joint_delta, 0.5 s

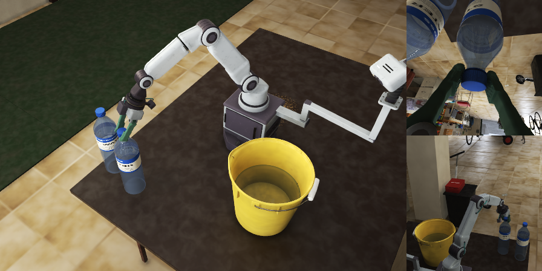R joints 26 29 91 1 31 -1, 493 -237 1070, 44 -21 -87, 43 90 0, 30. Camera 1017 493 1964, -55 -41 -73, -59 81 -1

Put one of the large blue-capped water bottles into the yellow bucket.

R501474463499556500485
